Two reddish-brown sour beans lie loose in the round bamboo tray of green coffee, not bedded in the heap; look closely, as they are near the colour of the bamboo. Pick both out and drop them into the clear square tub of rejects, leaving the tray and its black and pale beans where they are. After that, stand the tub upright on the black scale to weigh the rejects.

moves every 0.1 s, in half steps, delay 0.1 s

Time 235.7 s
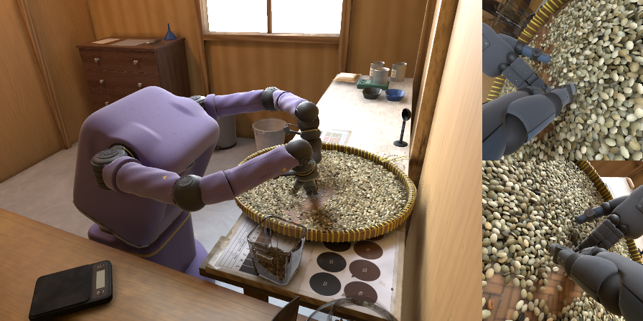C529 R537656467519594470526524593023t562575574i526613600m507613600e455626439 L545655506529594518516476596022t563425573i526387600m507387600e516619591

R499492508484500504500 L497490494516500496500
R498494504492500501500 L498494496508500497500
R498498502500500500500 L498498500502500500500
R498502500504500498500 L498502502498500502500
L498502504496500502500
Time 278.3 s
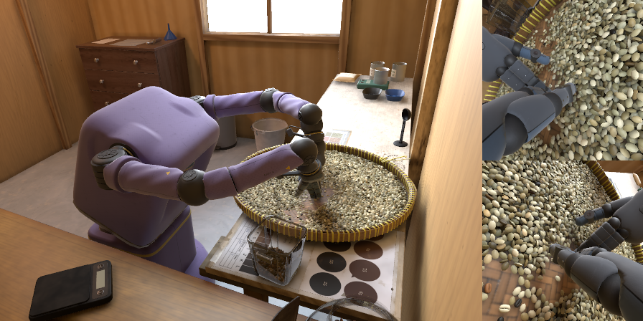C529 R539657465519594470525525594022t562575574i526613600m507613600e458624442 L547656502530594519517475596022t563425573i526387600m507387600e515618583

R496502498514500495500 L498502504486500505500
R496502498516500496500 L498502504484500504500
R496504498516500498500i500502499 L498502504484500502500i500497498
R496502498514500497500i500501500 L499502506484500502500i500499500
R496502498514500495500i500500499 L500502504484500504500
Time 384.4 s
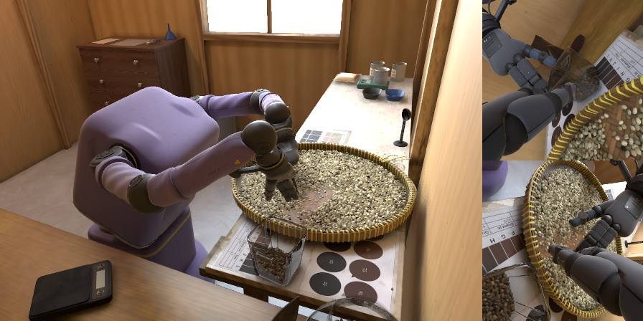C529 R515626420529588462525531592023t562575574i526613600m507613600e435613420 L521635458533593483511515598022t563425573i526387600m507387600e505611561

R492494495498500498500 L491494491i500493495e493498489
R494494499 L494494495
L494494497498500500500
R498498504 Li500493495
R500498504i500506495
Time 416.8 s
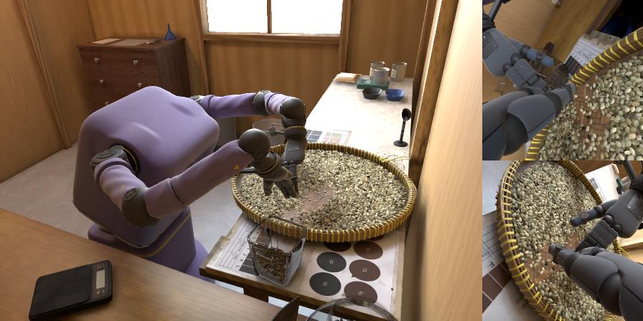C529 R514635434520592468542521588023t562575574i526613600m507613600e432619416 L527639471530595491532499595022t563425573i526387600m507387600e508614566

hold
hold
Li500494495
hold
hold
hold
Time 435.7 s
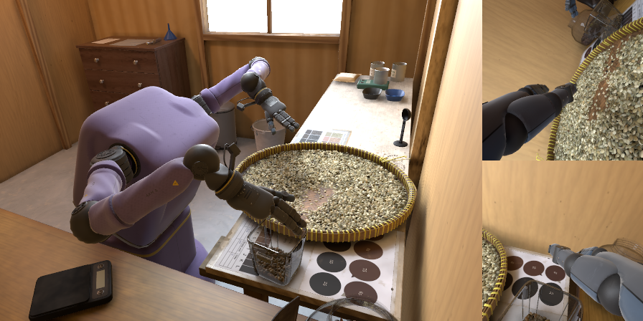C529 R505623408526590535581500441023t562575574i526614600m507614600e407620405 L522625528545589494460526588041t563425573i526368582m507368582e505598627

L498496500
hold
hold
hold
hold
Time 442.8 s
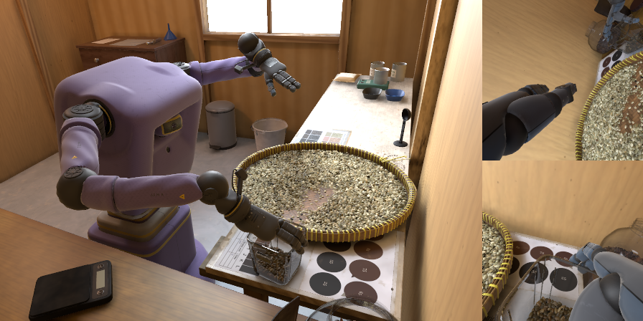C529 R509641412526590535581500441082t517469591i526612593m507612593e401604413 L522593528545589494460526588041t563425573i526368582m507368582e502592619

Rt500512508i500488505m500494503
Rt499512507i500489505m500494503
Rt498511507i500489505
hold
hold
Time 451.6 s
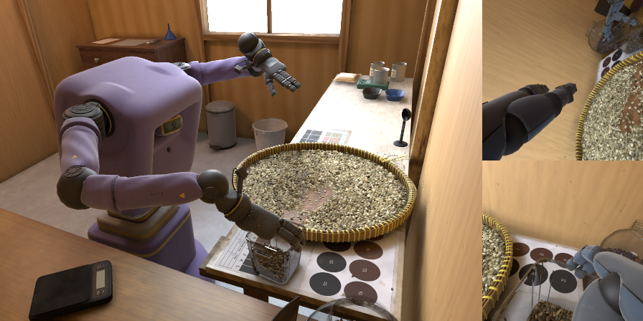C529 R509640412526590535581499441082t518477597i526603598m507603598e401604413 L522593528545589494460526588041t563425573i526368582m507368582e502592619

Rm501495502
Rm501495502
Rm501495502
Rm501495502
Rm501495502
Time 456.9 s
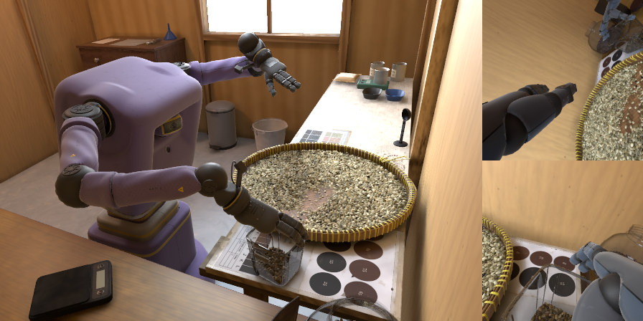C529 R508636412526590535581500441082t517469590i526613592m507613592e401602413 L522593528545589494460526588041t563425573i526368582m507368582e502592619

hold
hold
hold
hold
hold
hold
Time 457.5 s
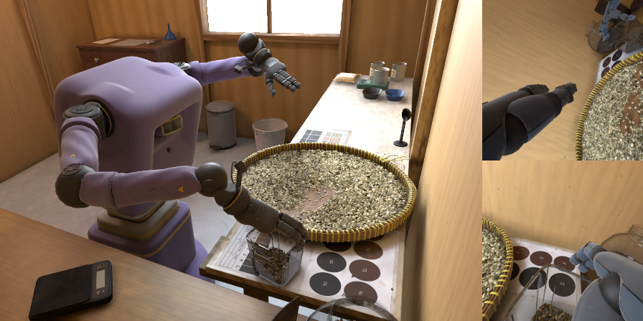C529 R508636412526590535581500441082t517469590i526613592m507613592e401602413 L522593528545589494460526588041t563425573i526368582m507368582e502592619

hold
hold
hold
hold
hold
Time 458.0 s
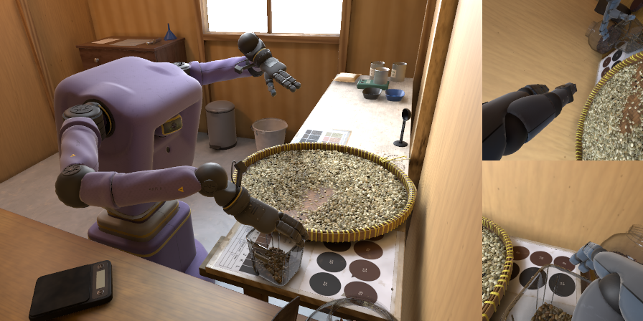C529 R508636412526590535581500441082t517469590i526613592m507613592e401602413 L522593528545589494460526588041t563425573i526368582m507368582e502592619

hold
hold
hold
hold
hold
hold
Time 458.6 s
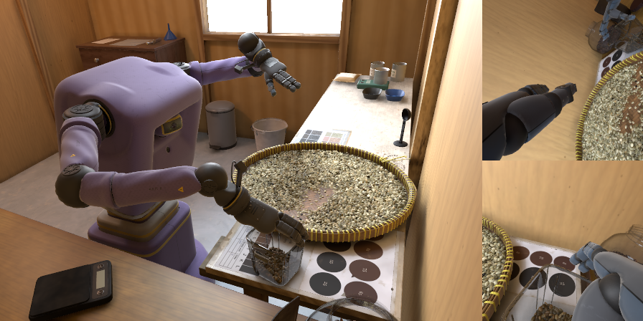C529 R508636412526590535581500441082t517469590i526613592m507613592e401602413 L522593528545589494460526588041t563425573i526368582m507368582e502592619

hold
hold
hold
hold
hold
hold
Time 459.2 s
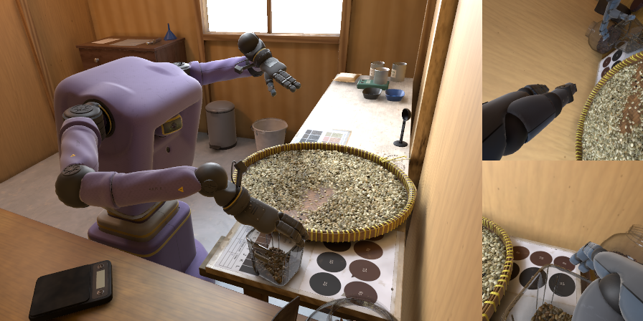C529 R508636412526590535581500441082t517469590i526613592m507613592e401602413 L522593528545589494460526588041t563425573i526368582m507368582e502592619

hold
hold
hold
hold
hold
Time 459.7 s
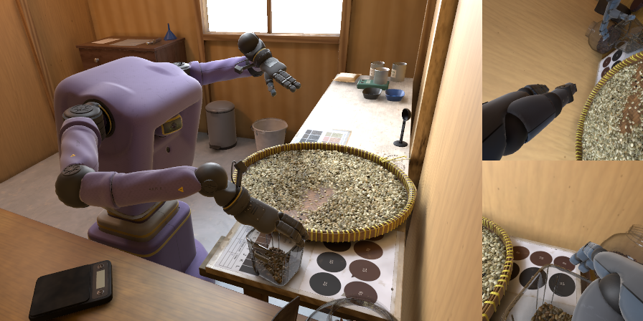C529 R508636412526590535581500441082t517469590i526613592m507613592e401602413 L522593528545589494460526588041t563425573i526368582m507368582e502592619

hold
hold
hold
hold
hold
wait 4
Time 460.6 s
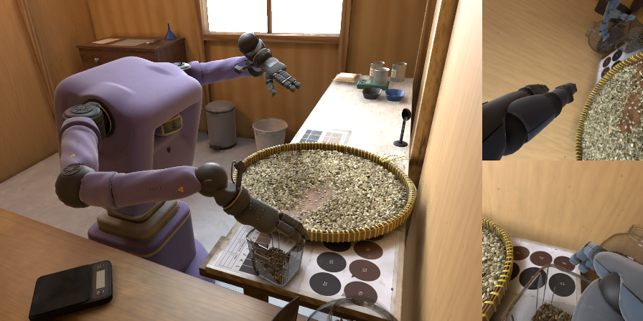C529 R508636412526590535581500441082t517469590i526613592m507613592e401602413 L522593528545589494460526588041t563425573i526368582m507368582e502592619

hold
hold
hold
hold
hold
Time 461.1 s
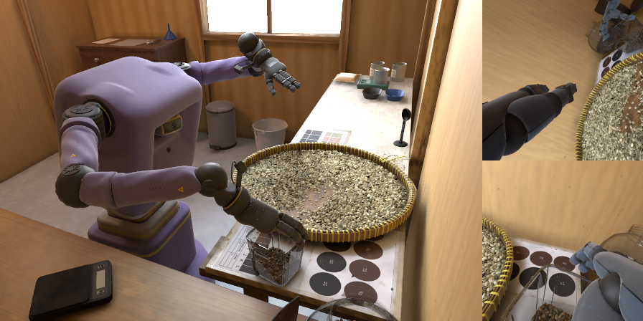C529 R508636412526590535581500441082t517469590i526613592m507613592e401602413 L522593528545589494460526588041t563425573i526368582m507368582e502592619

hold
hold
hold
hold
hold
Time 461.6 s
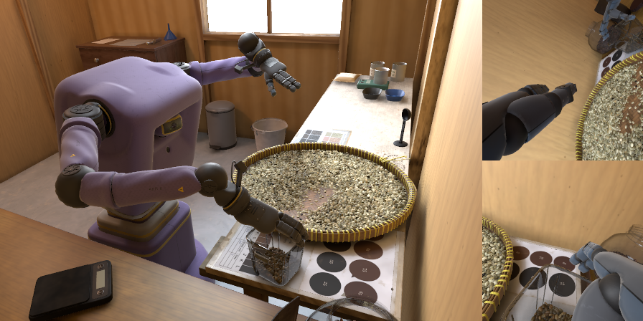C529 R508636412526590535581500441082t517469590i526613592m507613592e401602413 L522593528545589494460526588041t563425573i526368582m507368582e502592619

hold
hold
hold
hold
hold
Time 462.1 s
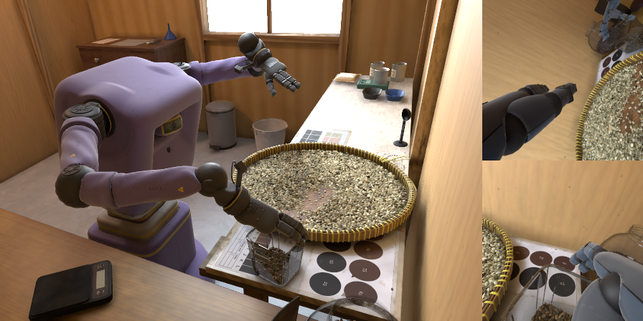C529 R508636412526590535581500441082t517469590i526613592m507613592e401602413 L522593528545589494460526588041t563425573i526368582m507368582e502592619

hold
hold
hold
hold
hold
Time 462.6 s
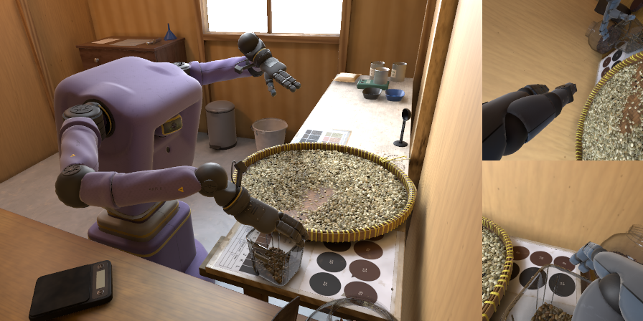C529 R508636412526590535581500441082t517469590i526613592m507613592e401602413 L522593528545589494460526588041t563425573i526368582m507368582e502592619

hold
hold
hold
hold
hold
hold
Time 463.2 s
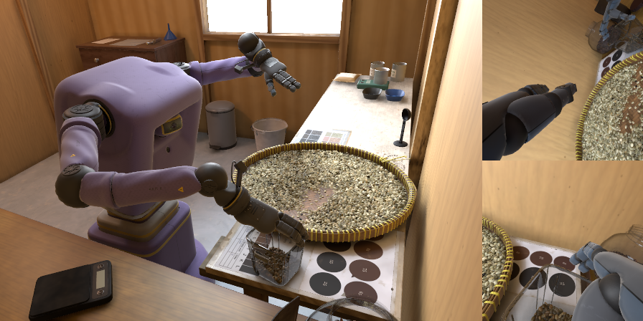C529 R508636412526590535581500441082t517469590i526613592m507613592e401602413 L522593528545589494460526588041t563425573i526368582m507368582e502592619

hold
hold
hold
R500498500494502503500
R502498498485502509500
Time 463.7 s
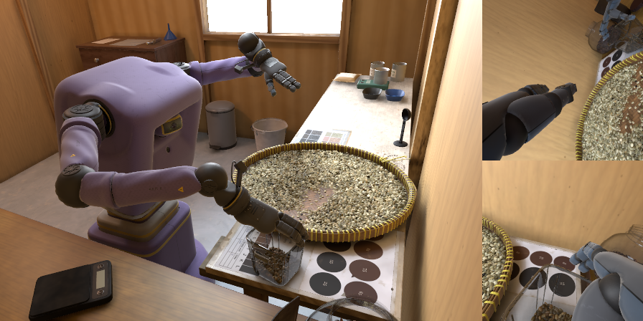C529 R508636412526590535581500441082t517469590i526613592m507613592e401602413 L522593528545589494460526588041t563425573i526368582m507368582e502592619

R504500498479502512500e525484508
R502504496477504514500
R502508496479502512500
R500512496485502509500
R500518500
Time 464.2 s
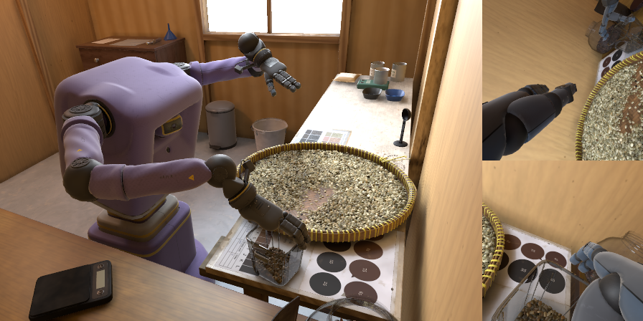C529 R509638411517597518579497439082t517469590i526613592m507613592e406599415 L522593528545589494460526588041t563425573i526368582m507368582e502592619

R498520502498500502500
R498514502
hold
R498512502
hold
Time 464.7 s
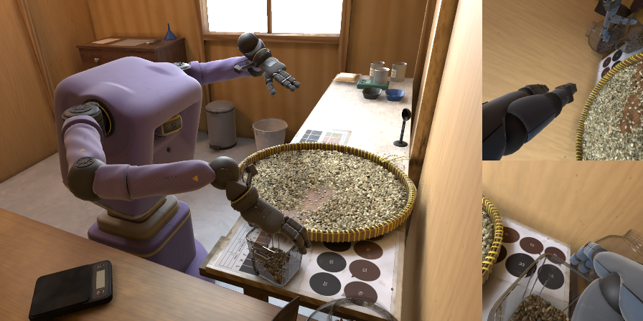C529 R509640410514598515579498439082t518469590i526613592m507613592e407600415 L522592528545589494460526588041t563425573i526368582m507368582e502592619

hold
hold
hold
hold
hold
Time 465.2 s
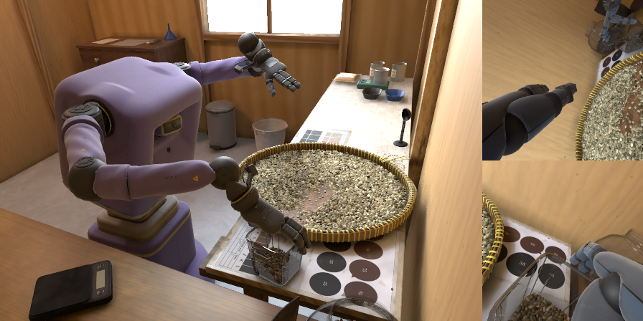C529 R509641410514598515579498439082t518469590i526613592m507613592e407600415 L522593528545589494460526588041t563425573i526368582m507368582e502592619

hold
hold
hold
Rt498500500
hold
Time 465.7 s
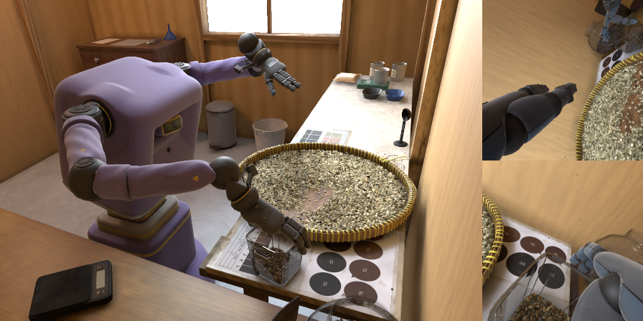C529 R509641410514598515579498439082t518469590i526613592m507613592e407600415 L522593528545589494460526588041t563425573i526368582m507368582e502592619

hold
hold
hold
hold
hold
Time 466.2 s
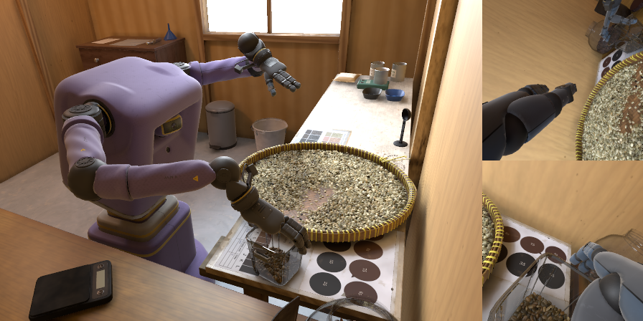C529 R509641410514598515579498439082t517469590i526613592m507613592e407600415 L522593528545589494460526588041t563425573i526368582m507368582e502592619

Rt498500501
hold
hold
hold
Rt498501500
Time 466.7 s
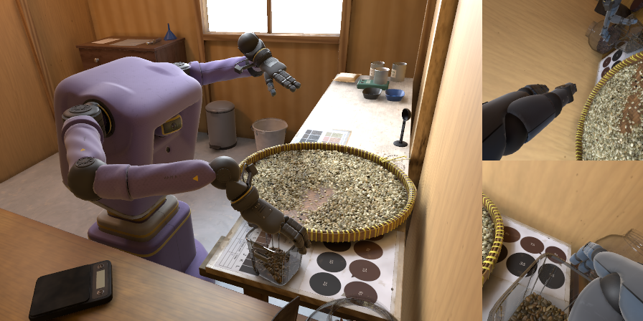C529 R509640410514598516579498439082t517469591i526613592m507613592e407600415 L522593528545589494460526588041t563425573i526368582m507368582e502592619

hold
Rt497501500
hold
hold
Rt498500500
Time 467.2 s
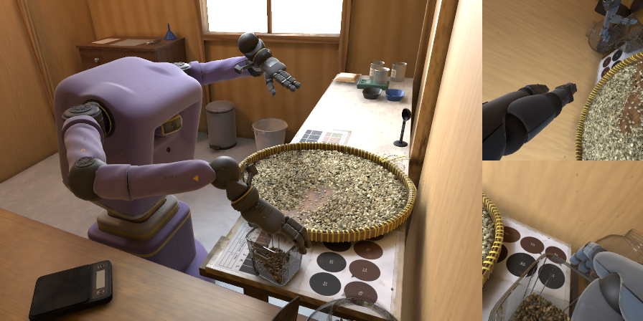C529 R509640410514598515579498439082t516469590i526613592m507613592e407600415 L522593528545589494460526588041t563425573i526368582m507368582e502592619

hold
hold
hold
hold
hold
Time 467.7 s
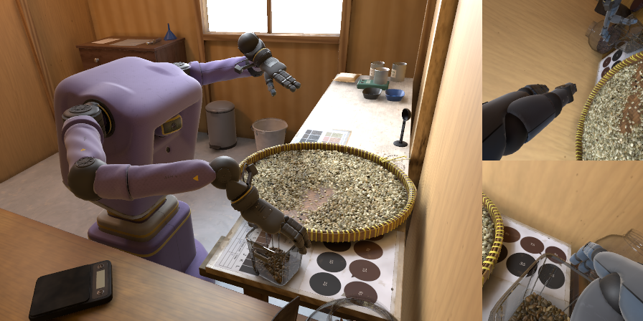C529 R509640410514598515579498439082t516469590i526613592m507613592e407600415 L522593528545589494460526588041t563425573i526368582m507368582e502592619

Rt499500500
hold
hold
hold
hold
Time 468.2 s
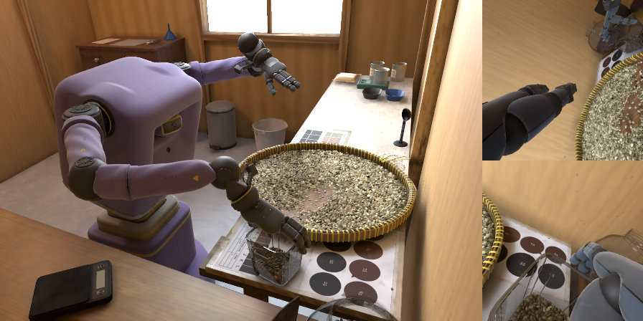C529 R509640410514598515579498439082t517469590i526613592m507613592e407600415 L522593528545589494460526588041t563425573i526368582m507368582e502592619

hold
hold
Rt498501499
hold
hold
Rt499501500
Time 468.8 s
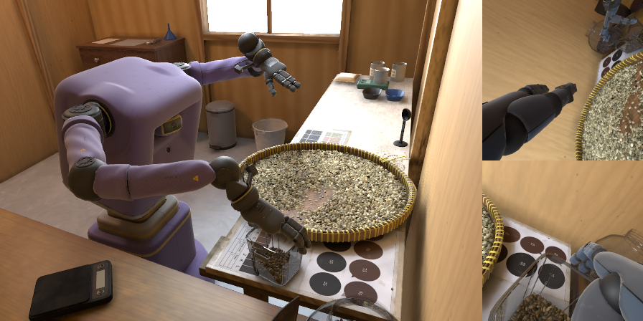C529 R509641410514598515579498439082t517469590i526613592m507613592e407600415 L522593528545589494460526588041t563425573i526368582m507368582e502592619

Rt500501500
Rt501500500
hold
hold
hold
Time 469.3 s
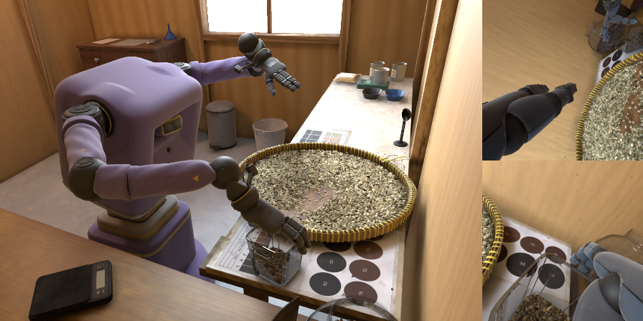C529 R509641410514598515579498439082t517469589i526613592m507613592e407600415 L522593528545589494460526588041t563425573i526368582m507368582e502592619

hold
Rt500500501
hold
hold
Rt498501501
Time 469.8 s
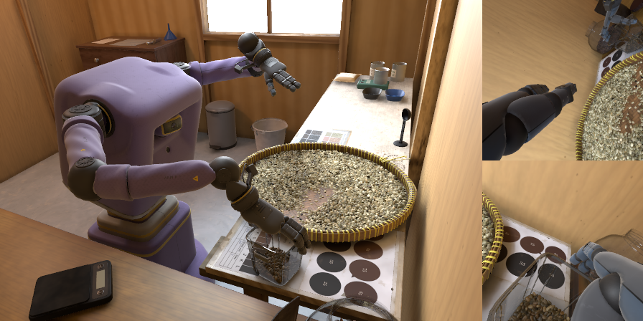C529 R509641410514598515579498439082t518469590i526613592m507613592e407600415 L522593528545589494460526588041t563425573i526368582m507368582e502592619

hold
Rt497501500
hold
hold
hold
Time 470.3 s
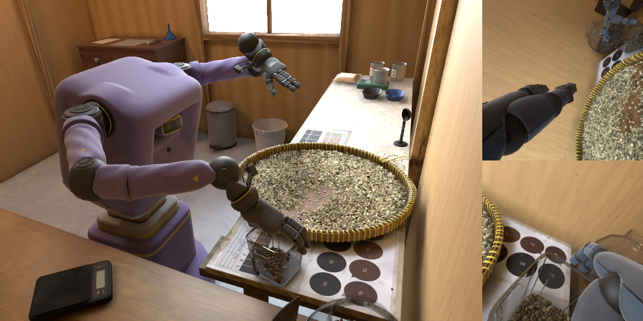C529 R509641410514598515579498439082t517469590i526613592m507613592e407600415 L522593528545589494460526588041t563425573i526368582m507368582e502592619

hold
hold
Rt499501501
hold
hold
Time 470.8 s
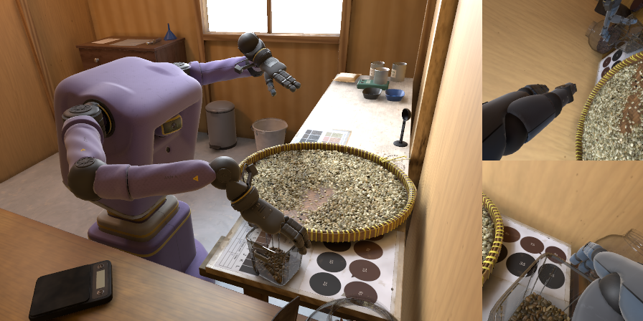C529 R509641410514598515579498439082t517469590i526613592m507613592e407600415 L522593528545589494460526588041t563425573i526368582m507368582e502592619

hold
hold
hold
hold
hold
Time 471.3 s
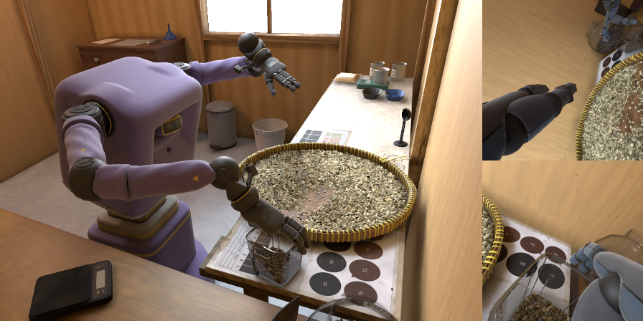C529 R509641410514598515579498439082t518469590i526613592m507613592e407600415 L522593528545589494460526588041t563425573i526368582m507368582e502592619

hold
hold
hold
hold
Rt498500500
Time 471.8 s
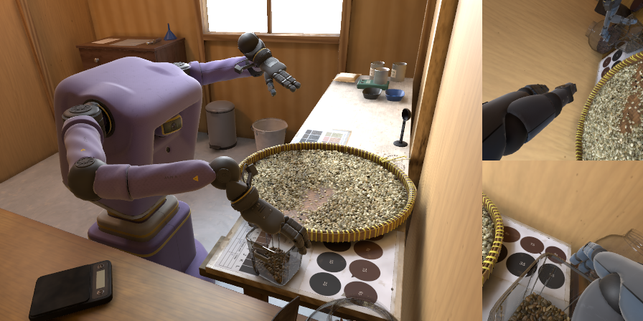C529 R509641410514598515579498439082t518469590i526613592m507613592e407600415 L522593528545589494460526588041t563425573i526368582m507368582e502592619

hold
Rt499500500
hold
hold
hold
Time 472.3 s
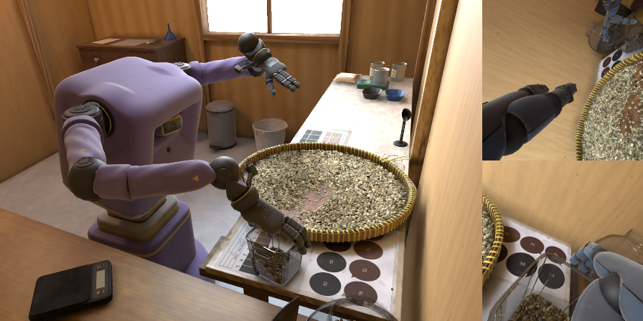C529 R509641410514598515579498439082t518469590i526613592m507613592e407600415 L522593528545589494460526588041t563425573i526368582m507368582e502592619

hold
hold
hold
Rt500501500
hold
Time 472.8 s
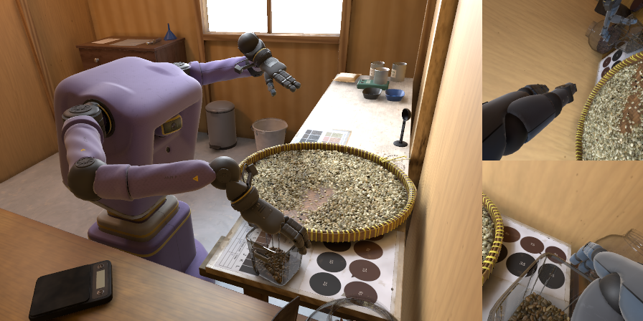C529 R509641410514598515579498439082t518469590i526613592m507613592e407600415 L522593528545589494460526588041t563425573i526368582m507368582e502592619

hold
Rt501500501
hold
Rt502500501
R500496500502500500500t500501500
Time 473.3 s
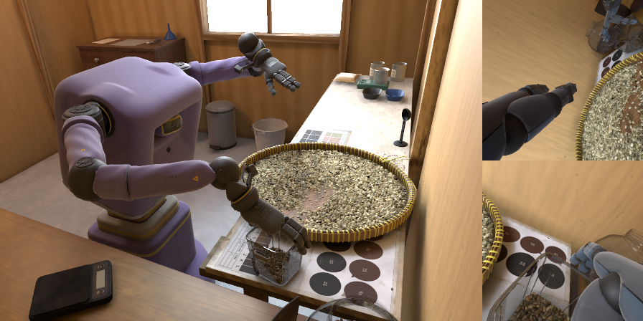C529 R509641410514598515579498439082t519469590i526613592m507613592e407600415 L522593528545589494460526588041t563425573i526368582m507368582e502592619

R500470500508500503500t499501500
R511458491514500503500t497506506i500488509m500488509
R526466476516500503500t498511509i500487509m500487509
R537480465516502503500t498510509i500487509m500487509
R535502465512502503500t499508506i500488508m500488508
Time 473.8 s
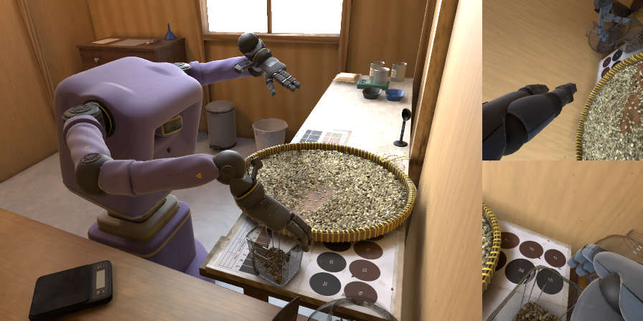C529 R512635408510596525579507439082t517473595i526605598m507605598e413598418 L522592528545589494460526588041t563425573i526368582m507368582e502592619

R531522473508500501500i500489506m500489506
R518534484504500500500t500504502i500488504m500488504
R505534494t500505502i500488501m500488501
R498522500t500508503i500487500m500487500
Rt500507503i500488500m500488500
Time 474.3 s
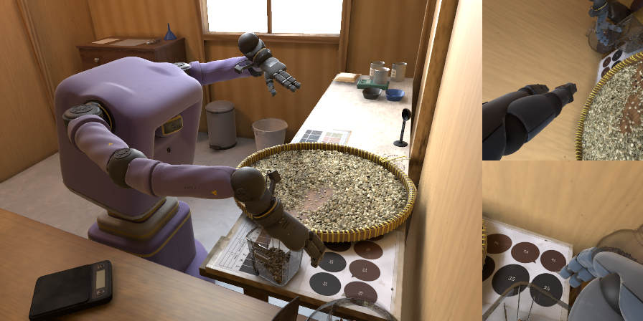C529 R519641401508594532579514440082t517484602i526588606m507588606e425600426 L522593528545589494460526588041t563425573i526368582m507368582e502592619

Rt500511503i500488500m500488500
Rt500509502i500488500m500488500
Rt500508501i500488500m500488500
Rt500512500i500488500m500488500
Rt500513500i500489500m500489500
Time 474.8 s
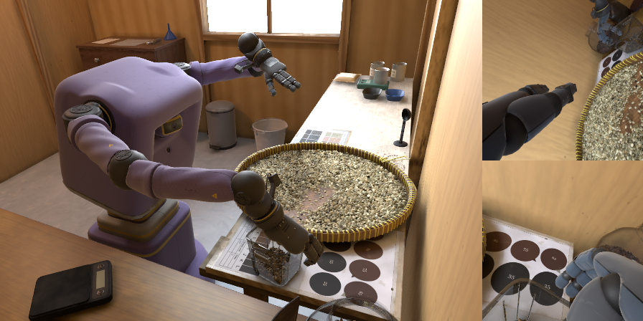C529 R519642401508594532579513440057t517497605i526570606m507570606e425601426 L522593528545589494460526588041t563425573i526368582m507368582e502592619

Rt500513500i500495500m500495500
R496498504t500512500i500496500m500496500
Rt500512500
Rt500511500
Rt500502500i500496500m500498500
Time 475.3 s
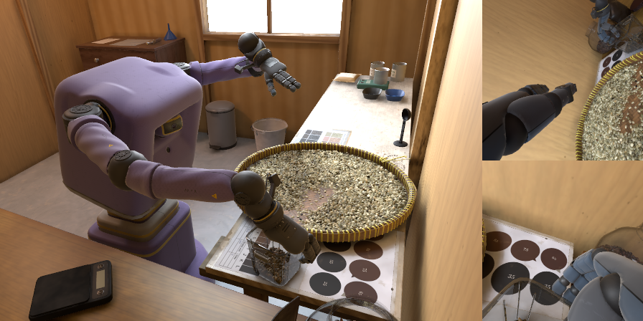C529 R519642401508594532579513440029t517514606i526559606m507559606e425601426 L522593528545589494460526588041t563425573i526368582m507368582e502592619

Rt501500500i500499500m500499500
Rt500503500i500498500m500499500
Rt501510498i500494498m500497499
Rt500501500i500500499m500501500
Rt500501500i500502500
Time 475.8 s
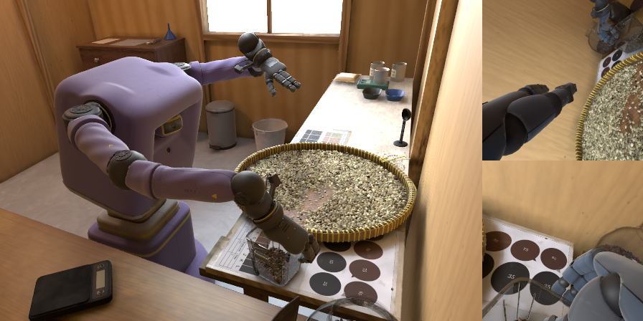C529 R519642401508594532579513440020t517521605i526557606m507557606e425601426 L522593528545589494460526588041t563425573i526368582m507368582e502592619

R496496504
hold
hold
hold
hold
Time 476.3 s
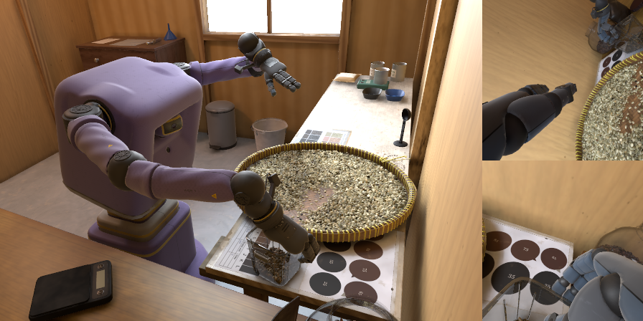C529 R519642401508594532579513440020t517522605i526558606m507558606e425601426 L522593528545589494460526588041t563425573i526368582m507368582e502592619

R496498502t500501500i500499500m500499500
R496500502t500505500i500496500m500496500
R496502504
Ri500496500m500496500
R496498504t500501500i500499500m500499500
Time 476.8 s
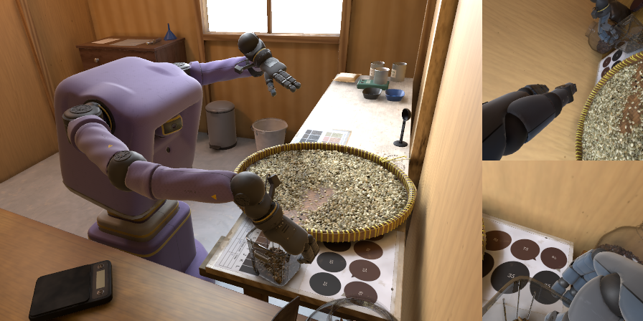C529 R519643401508594532579513440014t517525605i526555606m507555606e424601426 L522593528545589494460526588041t563425573i526368582m507368582e502592619

Rt500509498i500494498m500497499
Rt500503500i500496500m500496500
Rt500503500
Rt500496501i500497501m500497501
Ri500496501m500496501
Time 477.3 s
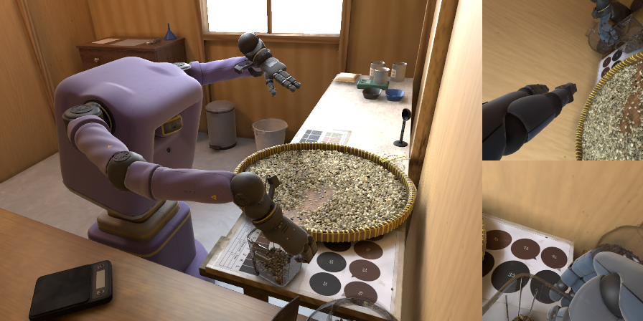C529 R519643401508594532579513440004t517530605i526550606m507550606e424601426 L522593528545589494460526588041t563425573i526368582m507368582e502592619

Ri500496500m500496500
Rt500501500
Rt501513496i500493496m500497498
Rt502524491i500487492m500493496
Rt503530485i500482488m500491494
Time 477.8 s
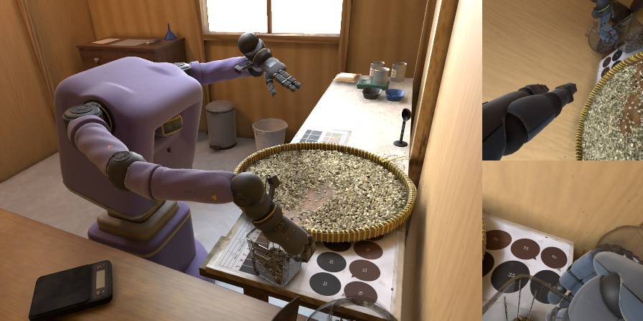C529 R519643401508594532579513440001t517529605i526546606m507546606e424601426 L522593528545589494460526588041t563425573i526368582m507368582e502592619

Rt503527487m500491495
Ri500482489m500491495
hold
Rt504527486
hold
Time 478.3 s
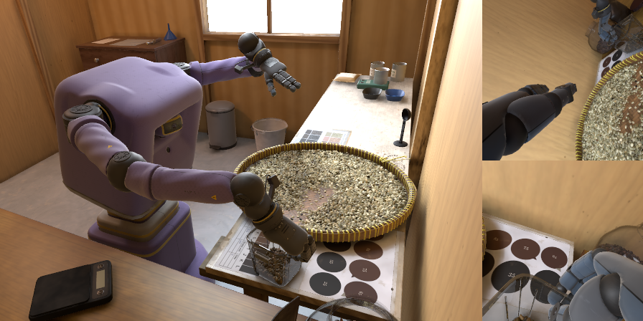C529 R519643401508594532579513440000t517533605i526545605m507545605e424601426 L522593528545589494460526588041t563425573i526368582m507368582e502592619

hold
hold
hold
hold
R494486503
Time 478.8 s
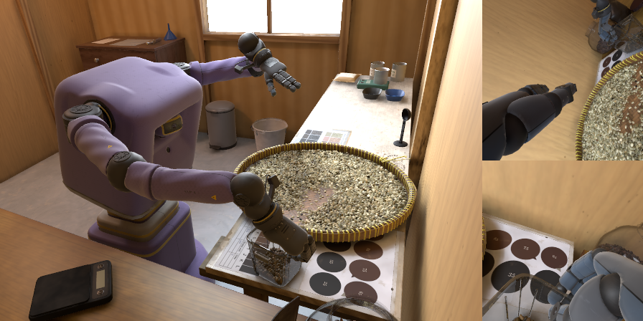C529 R519643401508594532579513440000t517533605i526545605m507545605e424601426 L522593528545589494460526588041t563425573i526368582m507368582e502592619

R491476507
R491472507
R491472507
R491472507e502484502
R493474505e504484504
